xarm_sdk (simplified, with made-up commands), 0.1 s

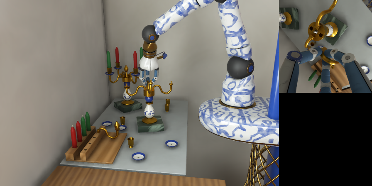R 472 6 1068, 12 -35 -93, -27 89 -37, 4, tips 0 -17 146, 5 2 145, -6 4 147. Base. Camera 258 1178 1395, 21 -93 -30, -98 -21 -3
arm.set_servo_cartesian([471.6, 5.6, 1068.0, -158.0, 0.6, -162.7])
arm.set_gripper_position(24)
arm.move_thumb(0.0, -16.9, 146.3)
arm.move_index(4.7, 2.5, 145.4)
arm.move_middle(-6.3, 4.4, 146.9)
base.move(0.0, 0.0, 0.0)

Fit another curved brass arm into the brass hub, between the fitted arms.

arm.set_servo_cartesian([464.7, -3.4, 1065.2, -158.0, 0.0, -163.5])
arm.set_gripper_position(0)
arm.move_thumb(0.0, -11.0, 144.3)
arm.move_index(-0.2, 0.4, 142.5)
arm.move_middle(0.9, -4.3, 141.0)
base.move(0.0, 0.2, 0.0)
